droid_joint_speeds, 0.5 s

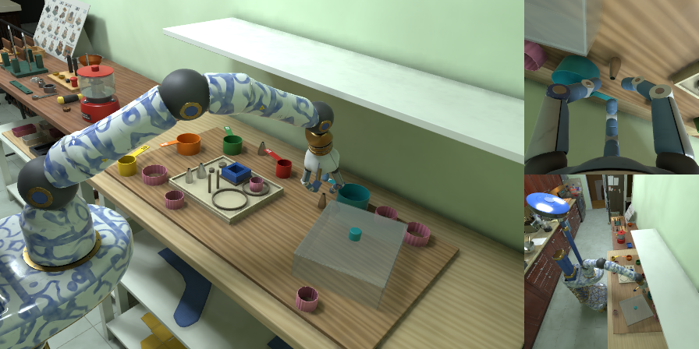R joints 43 50 26 67 -8 47 -114, 663 -274 945, 38 5 -92, 0 100 5, 35, tips 0 -26 146, 22 12 147, -22 12 147. Torso joints 517. Base. Camera -218 -804 1585, 65 55 -52, 68 -73 6

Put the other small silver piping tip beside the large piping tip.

[0.00, 0.02, 0.00, -0.04, 0.00, 0.03, -0.01, 0.75, 0.000, 0.000, 0.000, 0.000, 0.000, 0.000, 0.000, 0.000, 0.000, 0.000, 0.000, 0.000, 0.000]
